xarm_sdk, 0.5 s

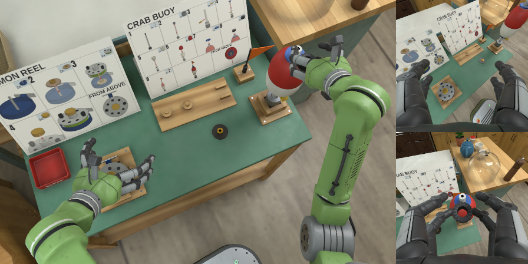R 542 -452 427, 75 -28 -60, -35 -94 -1, 50, tips 18 -33 146, 18 33 147, -18 26 147, -18 -26 146. L 538 59 407, 54 -55 -64, -71 -70 0, 124, tips 19 70 147, 18 -70 146, -18 -70 147, -18 70 147. Camera 281 -1 1157, 28 -16 -95, -48 -87 0
right.set_servo_cartesian([542.4, -451.8, 427.0, -179.3, -53.3, -21.0])
right.set_gripper_position(339)
right.move_thumb(18.4, -33.2, 146.2)
right.move_index(18.4, 33.1, 146.5)
right.move_middle(-18.4, 26.5, 147.1)
right.move_ring(-18.4, -25.7, 146.5)
left.set_servo_cartesian([537.5, 58.9, 406.8, -179.8, -50.2, -45.5])
left.set_gripper_position(835)
left.move_thumb(18.6, 70.3, 146.5)
left.move_index(18.4, -69.5, 146.4)
left.move_middle(-18.4, -70.0, 146.8)
left.move_ring(-18.4, 69.7, 146.8)

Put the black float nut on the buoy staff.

right.set_servo_cartesian([580.6, -467.0, 426.6, -178.3, -52.8, -21.8])
right.set_gripper_position(342)
right.move_thumb(18.4, -33.6, 146.3)
right.move_index(18.4, 33.4, 146.6)
right.move_middle(-18.4, 6.6, 140.8)
right.move_ring(-18.4, -5.5, 140.0)
left.set_servo_cartesian([536.7, 59.0, 407.3, -179.8, -50.2, -45.5])
left.set_gripper_position(838)
left.move_index(18.4, -69.6, 146.3)
left.move_middle(-18.4, -69.8, 146.9)
